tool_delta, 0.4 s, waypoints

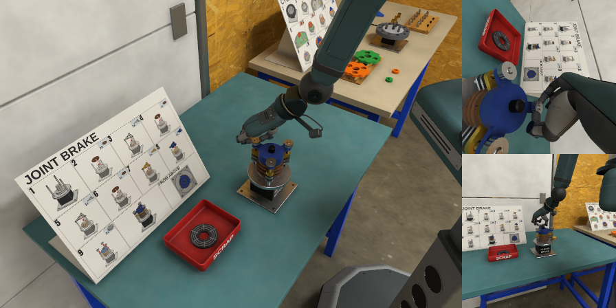R 61 634 724, -10 91 40, -97 0 -25, 10, tips 17 29 107, 18 63 107, 7 43 72. Base. Camera 790, 0 69 73, 100 0 0

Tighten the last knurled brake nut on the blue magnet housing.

R501498500507518519490t505527483i506474483m500500496 B500500500
